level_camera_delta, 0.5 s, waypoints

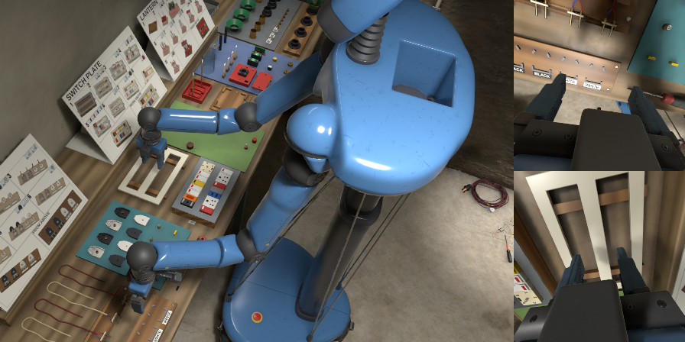R -205 1425 1110, 0 100 1, -94 0 35, 50. L -158 1382 598, 0 100 0, 28 0 96, 94. Base. Camera 1508, 9 79 61, 99 -11 0

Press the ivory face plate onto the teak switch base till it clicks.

R501554499 L500500500 B500500500
